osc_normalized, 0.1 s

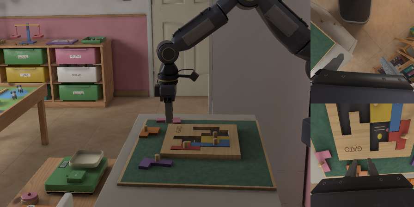R 450 -520 78, 0 0 -100, 64 77 0, 30. L 423 138 270, 0 0 -100, 0 100 0, 110. Base. Camera 1274 641 557, -53 -80 -29, -83 56 -3

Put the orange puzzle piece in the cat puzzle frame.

[0.078, -0.118, 0.001, 0.009, 0.011, 0.067, 0.45, 0.001, -0.002, 0.000, 0.000, 0.000, 0.000, -1.00, 0.000, 0.000, 0.000]
